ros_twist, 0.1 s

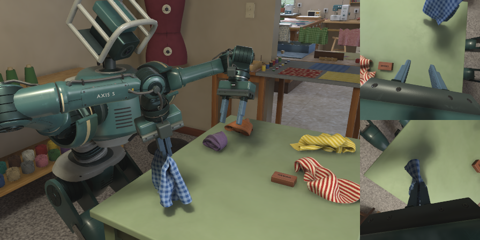R 361 -157 963, -1 28 -96, 55 80 23, 4. L 419 112 978, 7 -47 -88, -99 8 -12, 48. Base. Camera 844 -821 1362, -52 78 -35, 84 55 -2

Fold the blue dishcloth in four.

right_twist: {linear: {x: 0.027, y: 0.022, z: 0.019}, angular: {x: 0.01, y: 0.26, z: -0.59}}
right_gripper: {position: 0.006}
left_twist: {linear: {x: -0.036, y: -0.096, z: -0.003}, angular: {x: -0.28, y: 0.05, z: 0.12}}
left_gripper: {position: 0.051}
cmd_vel: {linear: {x: 0.000, y: 0.000}, angular: {z: 0.00}}
